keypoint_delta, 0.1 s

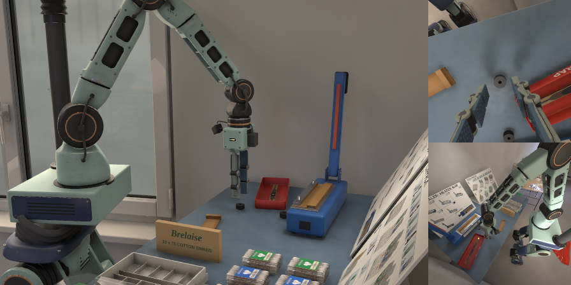R 68 401 1270, 1 100 -1, 43 0 90, 42. Base. Camera 463, 0 20 98, 100 1 0

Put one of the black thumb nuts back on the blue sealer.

R499503499501501502501500502 B500500500
